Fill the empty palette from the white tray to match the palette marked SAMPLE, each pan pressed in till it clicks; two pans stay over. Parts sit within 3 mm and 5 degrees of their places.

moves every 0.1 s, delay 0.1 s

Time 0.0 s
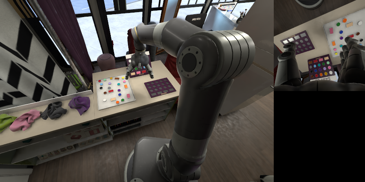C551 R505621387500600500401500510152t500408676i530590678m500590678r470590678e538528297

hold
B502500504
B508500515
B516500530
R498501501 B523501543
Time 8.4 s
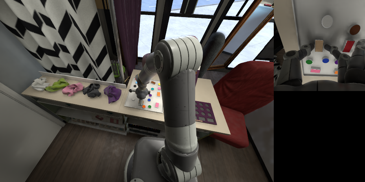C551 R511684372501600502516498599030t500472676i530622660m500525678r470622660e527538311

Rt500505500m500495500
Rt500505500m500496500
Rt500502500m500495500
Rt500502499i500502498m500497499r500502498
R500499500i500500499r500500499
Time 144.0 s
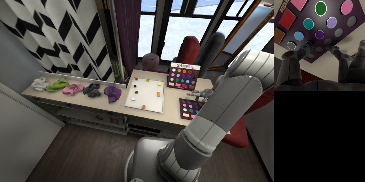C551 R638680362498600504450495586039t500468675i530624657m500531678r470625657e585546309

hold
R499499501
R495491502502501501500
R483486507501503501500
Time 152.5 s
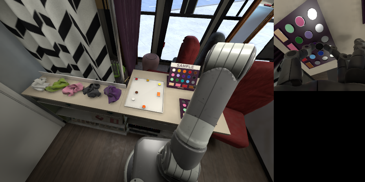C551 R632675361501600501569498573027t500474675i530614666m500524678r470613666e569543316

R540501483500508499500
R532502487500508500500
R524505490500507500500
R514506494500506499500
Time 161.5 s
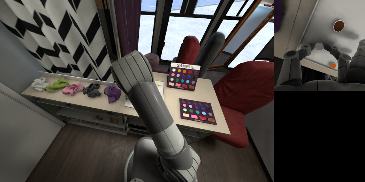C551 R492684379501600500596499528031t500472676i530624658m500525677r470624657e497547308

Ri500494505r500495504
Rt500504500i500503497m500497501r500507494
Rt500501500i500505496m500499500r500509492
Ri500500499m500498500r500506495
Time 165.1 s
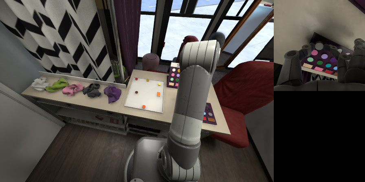C551 R607678374502600500598498521026t500474676i530614666m500524678r470614666e551545323

R500510499
R500510499
R500507500
hold
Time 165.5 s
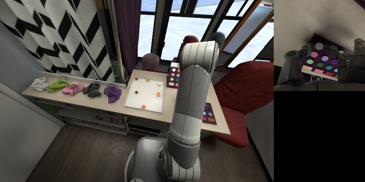C551 R607682373502600500598498521026t500474676i530614666m500524678r470614666e551546324

R501501500
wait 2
Rt500501500
Rm500499500
Rt500499500m500501500
Rt500498500m500502500
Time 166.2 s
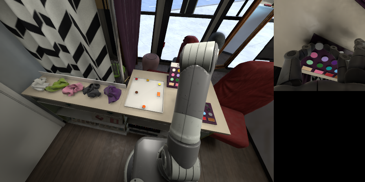C551 R607682374502600500598498521027t500474676i530614666m500524678r470614666e552547325

Rt500496500m500503500
Rt500495500m500504500
Rt500495500
Rt500495500
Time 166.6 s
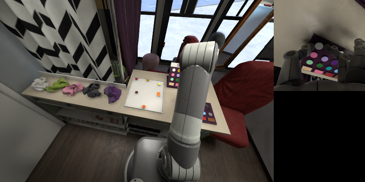C551 R607682374502600500598498521033t500471675i530614666m500528678r470614666e552547325

hold
Rt500496501
R499499500
R499493500
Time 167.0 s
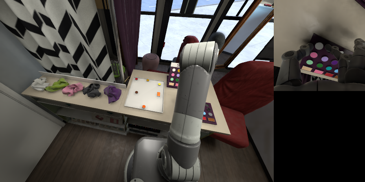C551 R607682374502600500598498521038t500468675i530614666m500529678r470614666e552547325

R503487500t500500501i500501499m500501500r500501499
R517489503501500498500t500502500i500506496r500506495
R528497507501500496500i500508494r500508493
R521505506i500508494r500508493
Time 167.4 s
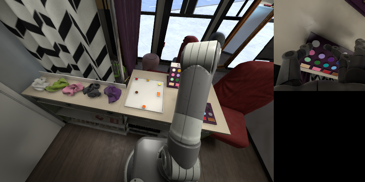C551 R614679375505600501598495521039t500467676i530620662m500530678r470618662e553547325

R507509502i500504496r500506495
R500508499i500503497
R500510499
R501510500500500499500
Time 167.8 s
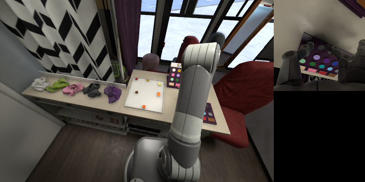C551 R616680376504600501598496521038t500469675i530623658m500530678r470624657e555548326

R501508500t500499501
Rt500499501
hold
R500507500t500499502
R500499500
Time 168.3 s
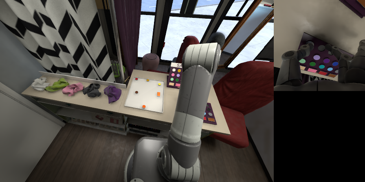C551 R616680376504600501598496521038t500468675i530624658m500530678r470624657e555548326

R498491502500502498500t500498502
R487484509500504498500t500499501
R474481517500505499500t500500499i500501499
R464485524500506500500
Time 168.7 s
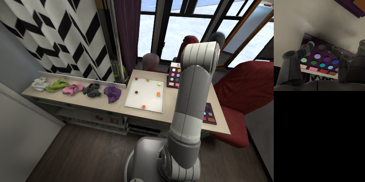C551 R612675378505600501598495517040t500467677i530624658m500530678r470624657e549546325

R460490528500507500500
R458492529500506501500
R458492529500506501500
R458492529500506501500
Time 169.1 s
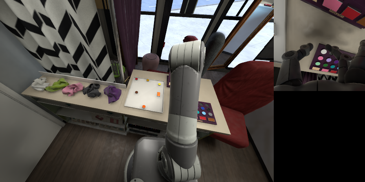C551 R594671390505600501600495507039t500467676i530625657m500530678r470624657e538547326

R458493529500506501500
R458493528500506501500
R459492528500506501500
R459492529500506501500
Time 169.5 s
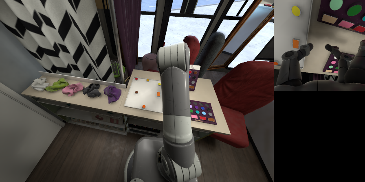C551 R578668401504600500600496499039t500467676i530625657m500530678r470624657e531550327

R458493529500506501500
R458495529500506501500
R459496530501506501500
R460501531501506501500
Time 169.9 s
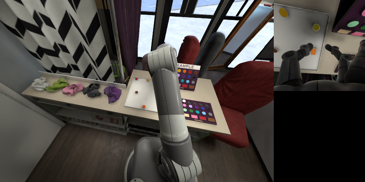C551 R559664414503600499599497489039t500467676i530625657m500530678r470624657e523555331

R462507532500505501500e485528517
R464514533500503501500
R466519533
R472519530
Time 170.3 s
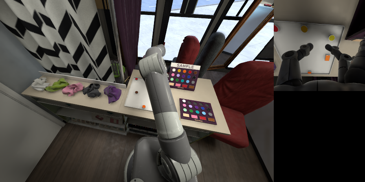C551 R540668430502600499598498481039t500467676i530625657m500530678r470624657e517571340

R477519525
R485518517
R491515510
R496509505
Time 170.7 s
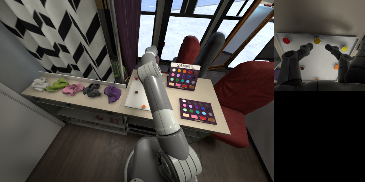C551 R531676439502600498598497481039t500467676i530625657m500530678r470624657e516582345

R499505502
hold
hold
hold
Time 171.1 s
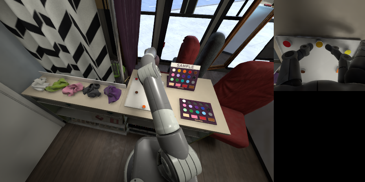C551 R530679440502600499598498481039t500467676i530625657m500530678r470624657e516584346

hold
R500507498
R500513496
R500513497
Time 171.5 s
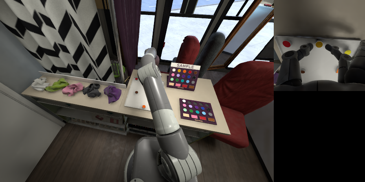C551 R530680440502600499598498482039t500467676i530625657m500530678r470624657e516584346

R500509499
R501505500
hold
hold
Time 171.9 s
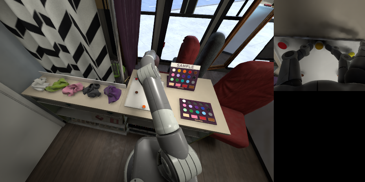C551 R530684439502600499598498482039t500467676i530625657m500530678r470624657e516585347

hold
Rt500508500m500494500
Rt500511500
Rm500494500
Rt500505500m500494500
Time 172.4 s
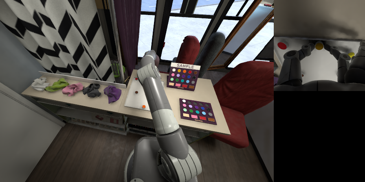C551 R530684440502600499598498482028t500474676i530625657m500525679r470624657e516585347

Rt500500499i500499501m500496499
Rt500501499i500495504m500494498r500496504
R500495500i500494505m500495498r500494505
R500486499i500493506r500493506
R505477494i500495504m500497499
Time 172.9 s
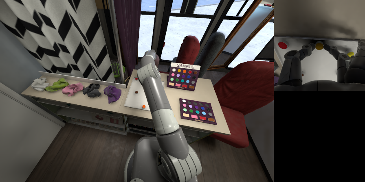C551 R530681439502600499598498482026t500474676i530619661m500524678r470619662e516583346

R513472486i500495504r500495503
R522471478
R529473470i500497502r500497502
R534478465500498500500
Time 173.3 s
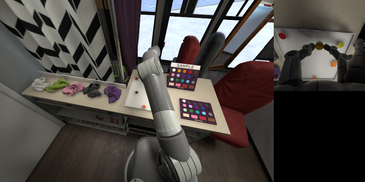C551 R539669430502600500598499482026t500474676i530614665m500524678r470614665e517569339

R537483464499495500500
R540489465499493500500
R542496467499492499500
R543501467499491499500
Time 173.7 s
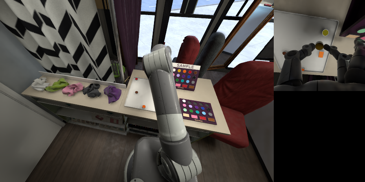C551 R554664417501600501599499490026t500474676i530613666m500524678r470614666e521557332

R544505469499491500500
R544507470499492500500
R544508470499492499500
R543507469500492499500
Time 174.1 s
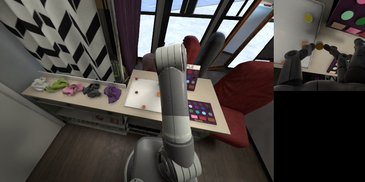C551 R573667403501600500600499503026t500474676i530613666m500524678r470614666e530550327

R544507469500492500500e520493495
R545507469500492500500
R544508470499492500500
R544507469499492500500
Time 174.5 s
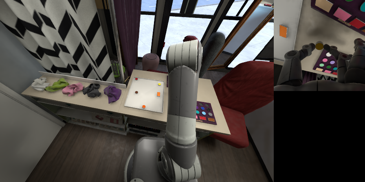C551 R595671388501600500598499518026t500474676i530613666m500524678r470614666e543546324

R544507469500492499500
R541507471500492499500
R536508475500492500500
R529508480500492500500
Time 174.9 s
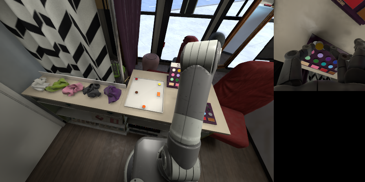C551 R612673376502600500596498529026t500474676i530613666m500524678r470614666e551545323

R521508485500492500500
R513508490500493500500
R505508496500496499500
R501506500500498499500
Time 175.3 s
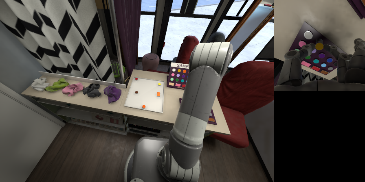C551 R620677370501600501592499540026t500474676i530613666m500524678r470614666e559545322

R499503500
hold
hold
hold
R500505501
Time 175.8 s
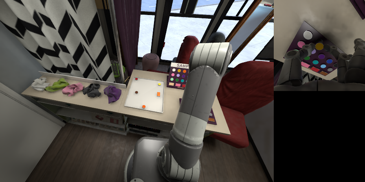C551 R620679370502600501591498541026t500474676i530613666m500524678r470614666e559546322

R499510501
R499510501
R499507500
hold
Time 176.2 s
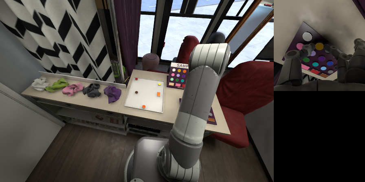C551 R619682371502600501591498540026t500474676i530613666m500524678r470614666e560548324

R500501500
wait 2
Rt500501500m500498500
Rt500499500m500499500
Rt500498500m500502500
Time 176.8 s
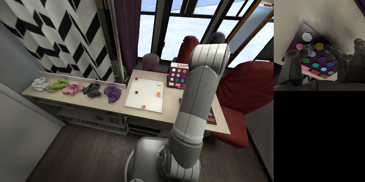C551 R619682371502600501591498541027t500474676i530613666m500524679r470614666e560548324

Rt500497500m500503500
Rt500495500m500504500
Rt500494500i500503498m500505499r500503498
Rt500493500i500507495m500503499r500507495
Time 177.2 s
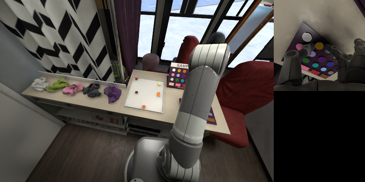C551 R619682371502600501591498541033t500472675i530613666m500528679r470614666e560548324

Rt500494501i500509493r500508494
Rt500495501i500507494r500507494
Ri500505496r500505496
R500497500
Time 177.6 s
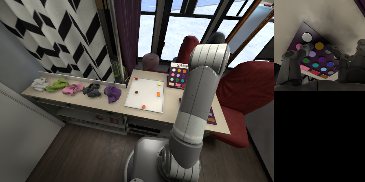C551 R619682371502600501591498540039t500468676i530621660m500530678r470621660e560548324

R500490500i500502499
R508487503500500499500t500501500
R523493510501500497500t500502500
R526501511502500497500i500501499
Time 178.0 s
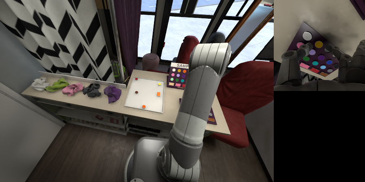C551 R621679372502600501591497541041t500465676i530624658m500530678r470624657e560547323

R514507506501500498500
R502508501
R499509500t500501500
R500510500
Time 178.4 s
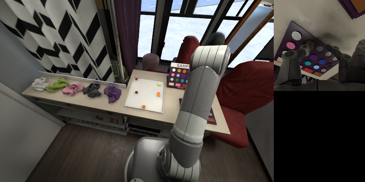C551 R628680375505600502591494541039t500468675i530623659m500530678r470624657e563550326

hold
hold
R500499501
R497491500501502499500
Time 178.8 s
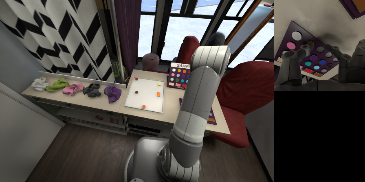C551 R627680374504600502591496540038t500468675i530623659m500530678r470624657e563550326

R482486498501505499500
R466486495500506499500
R456492494499507500500
R451497494499507500500
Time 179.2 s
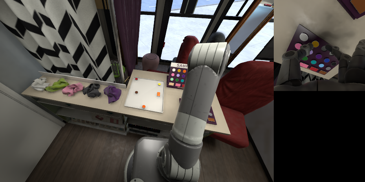C551 R617675373505600502594494534039t500468676i530623659m500530678r470624657e554544321

R449499493500507500500
R448499493500507501500
R449500493499507501500
R449501493499507501500
